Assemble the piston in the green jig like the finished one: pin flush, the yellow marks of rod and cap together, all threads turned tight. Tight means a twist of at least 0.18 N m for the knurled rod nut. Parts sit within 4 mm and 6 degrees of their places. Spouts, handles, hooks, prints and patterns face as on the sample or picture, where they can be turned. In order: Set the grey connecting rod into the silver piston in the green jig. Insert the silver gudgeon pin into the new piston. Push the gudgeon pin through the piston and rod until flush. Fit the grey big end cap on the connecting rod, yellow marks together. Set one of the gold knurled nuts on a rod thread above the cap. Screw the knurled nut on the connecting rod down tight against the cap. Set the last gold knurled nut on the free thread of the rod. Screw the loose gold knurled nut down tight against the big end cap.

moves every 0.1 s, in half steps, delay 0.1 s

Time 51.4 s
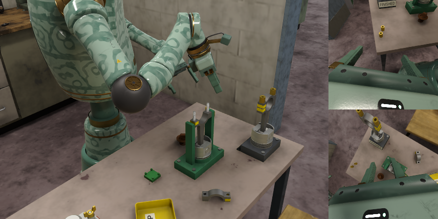C531 R536619477538593503500504400044e474587419 L514671582548557434414519453110e430610650

R497508390499502531500
R496526394499502531500
R497542400499504531500
R495558409499504531500
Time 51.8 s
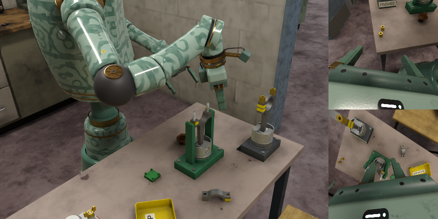C531 R535623454515599503498504400044e468579412 L514671582549557434414519453110e430610650

R494570419499502531500
R492582430499502531500
R492592440499502529500
R493598450497500530500
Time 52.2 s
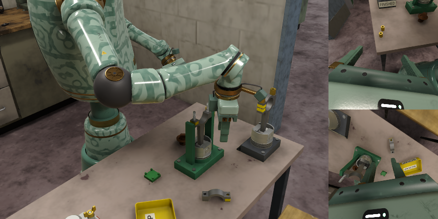C531 R534641438492600504495504400044e469583415 L514671582549557434414519453110e430610650

R492600459497500530500
R493600469496502528500
R491600478496502526500
R491588488496500517500
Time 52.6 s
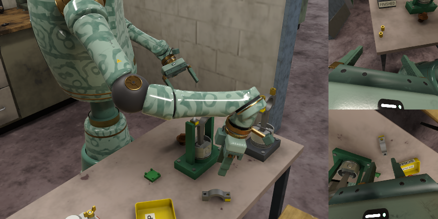C531 R532663431470595503493502400044e478593426 L514671582548557434414519453110e430610650

R493570496498500509500
R496550499
R498534500498498500500
R498520500
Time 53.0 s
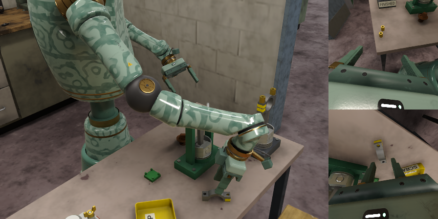C531 R531674430466594503493501400044e482596432 L514671582548557434414519453110e430610650

R500510500
hold
hold
hold
hold
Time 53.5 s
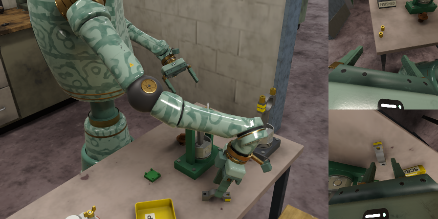C531 R531676430466594502494500400044e482597434 L514671582548557434414519453110e430610650

hold
R497510505500502498500
R494522508
R492528508
R493530506
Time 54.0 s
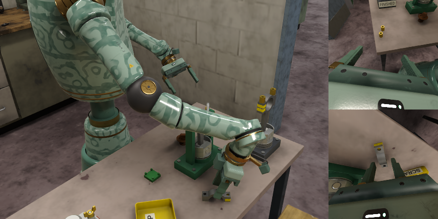C531 R530680431466594502493500400044e482599435 L514671582548557434414519453110e430610650

R497524503
R498514500
hold
hold
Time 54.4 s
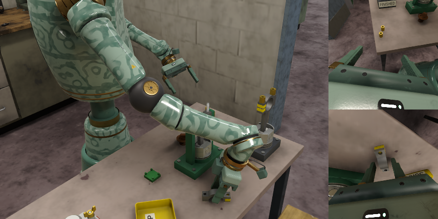C531 R529684432466594502493500400044e483600437 L514671582548557434414519453110e430610650

hold
R500500498500502500460
R500500500500502500460
R500500500500500500475
hold
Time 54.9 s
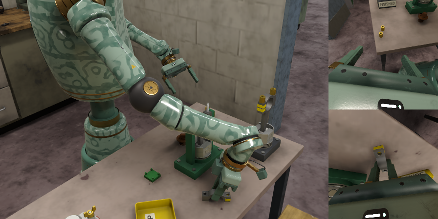C531 R529684431466594503492500400021e483600438 L514671582548557434414519453110e430610650

hold
hold
R500494500
R498482500
R500468500500504498500
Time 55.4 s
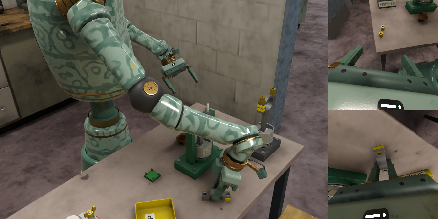C531 R529683431466594502493500400022e483600437 L514671582548557434414519453110e430610650

R500454502500510498500
R501444504497520497500
R499444504495530495500
R499444506492536494500
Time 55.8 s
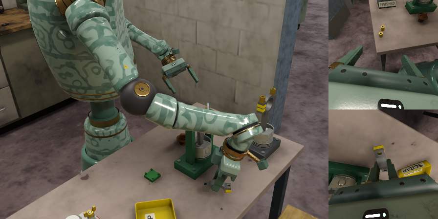C531 R529672432470595504479498402022e477597428 L514671582548557434414519453110e430610650

R499444506494538493500
R500446508494538493500
R500446510494538493500
R500446510497538495500
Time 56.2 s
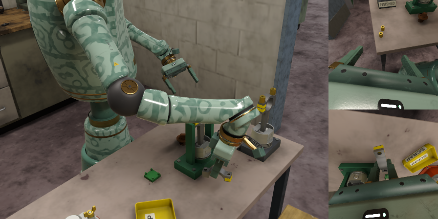C531 R529660434477597507452495412022e472591421 L514671582548557434414519453110e430610650

R500446510497538495500
R499446513497538495500
R497446515499538494500
R497446515499538494500
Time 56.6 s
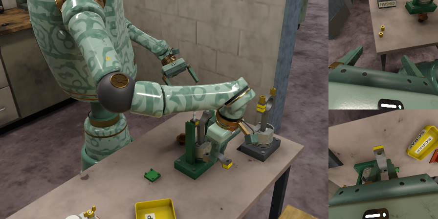C531 R529649436484598510429496430022e468585415 L514671582548557434414519453110e430610650

R498446517499538494500
R498448519501538496500
R496448519501538496500
R497450521501538496500
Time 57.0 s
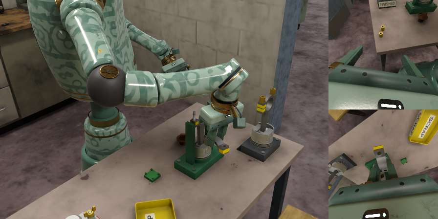C531 R529639440491599513414499450022e465579411 L514671582548557434414519453110e430610650

R497450521501538496500
R496450526503540497500
R494452528503538497500
R495454530503538497500
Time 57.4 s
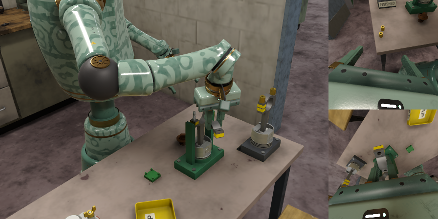C531 R528629445498599516403502477022e462573408 L514671582548557434414519453110e430610650

R493454530503538497500
R492456535505540497500
R492460537507538496500
R491464541508538498500
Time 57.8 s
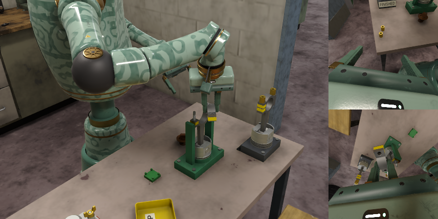C531 R526619453507598519401506509022e460567405 L514671582548557434414519453110e430610650

R491466541508538498500
R490470545508538498500
R489478548508538500500
R487486550510536500500
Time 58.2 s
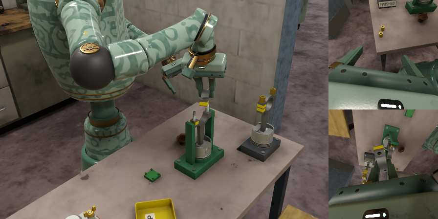C531 R524613463514597522408505538022e460566405 L514671582548557434414519453110e430610650

R489494550510536498500
R488506546510536500500
R489518542512536499500e502526508
R493530530510530500500e497526505
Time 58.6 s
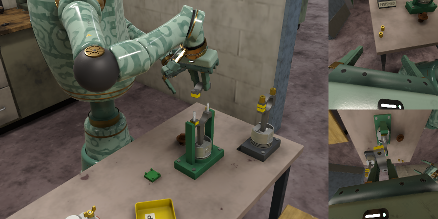C531 R522614473521595524421502561022e461569406 L514671582548557434414519453110e430610650

R494542520506518501500
R498542509502508500500
R497534503
R498522500
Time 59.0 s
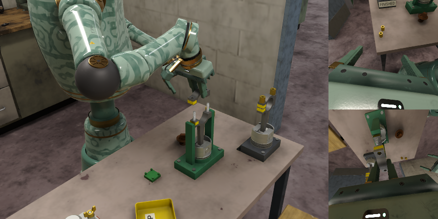C531 R521623475524594525427500568022e461573407 L514671582548557434414519453110e430610650

R500512498
R500506498
hold
R498498500
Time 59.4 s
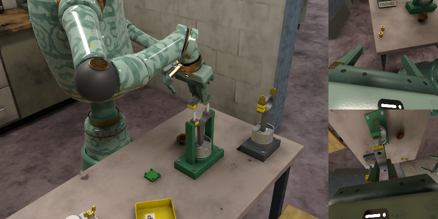C531 R521625475524594525427500568022e460574407 L514671582548557434414519453110e430610650

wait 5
R502500500
R504504499
R506508499
R508510498502502500500
